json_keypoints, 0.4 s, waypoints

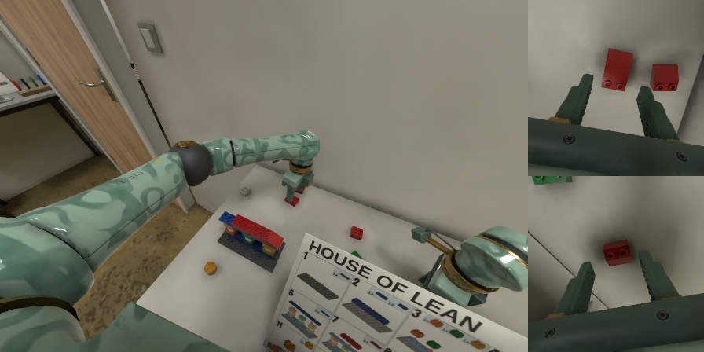R 391 -296 809, -1 0 -100, 84 -54 0, 52. L 582 50 815, 1 0 -100, 93 -38 1, 52. Base. Camera 174 26 1301, 66 23 -71, 32 -95 0
{"right": {"points": [391.9, -296.4, 928.8, 361.0, -277.0, 809.0, 421.4, -316.0, 808.7]}, "left": {"points": [580.6, 50.1, 934.6, 615.5, 36.5, 815.1, 549.1, 63.4, 814.1]}, "base": [0.0, 0.0, 0.000]}

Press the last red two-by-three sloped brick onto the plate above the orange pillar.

{"right": {"points": [392.0, -296.7, 927.5, 361.7, -277.2, 807.6, 422.1, -316.2, 807.5]}, "left": {"points": [580.6, 50.9, 926.3, 615.4, 37.3, 806.8, 549.0, 64.3, 805.9]}, "base": [0.1, 0.0, 0.000]}
